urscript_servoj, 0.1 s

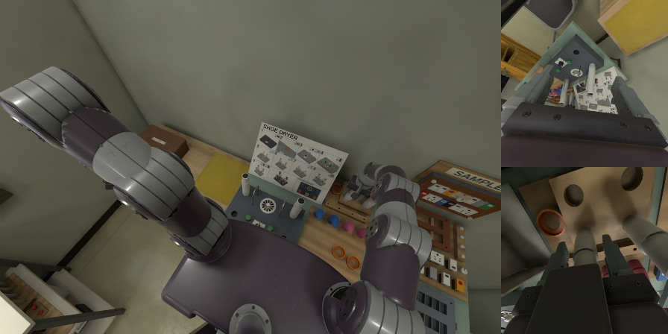R joints 4 90 6 43 0 40 0, 578 -225 82, 1 0 -100, -8 -100 0, 58. L joints 85 15 29 109 22 50 -158, 145 436 353, 25 -37 -90, 82 57 -1, 94. Torso joints 895. Base. Camera 4 32 976, 47 24 -85, 45 -89 0
servoj([0.0719, 1.5638, 0.1108, 0.7550, 0.0006, 0.7011, 0.0054]) # right
rq_move(99) # right
servoj([1.4871, 0.2657, 0.5107, 1.9032, 0.3770, 0.8663, -2.7513]) # left
rq_move(0) # left
set_torso([0.895])
set_base([0.000, 0.000, 0.0000])

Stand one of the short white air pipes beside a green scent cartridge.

servoj([0.0719, 1.5674, 0.1077, 0.7508, -0.0007, 0.7059, 0.0063]) # right
rq_move(207) # right
